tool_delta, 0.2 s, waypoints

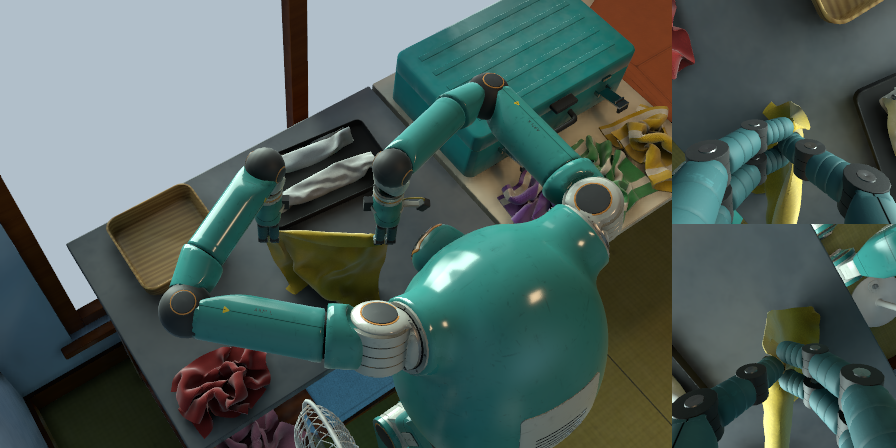R 128 1472 881, -1 100 0, 4 0 -100, 0, tips 0 -9 146, 12 3 147, -12 3 147. L -104 1472 882, -1 100 1, -1 -1 100, 0, tips 0 5 146, 12 -2 146, -12 -2 147. Base. Camera 2466, 2 85 52, 100 -2 0

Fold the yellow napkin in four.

R524484482500500492500t500528483i500479488m500479488 L477499481500499491500t500474484i500520489m500522487 B500500500
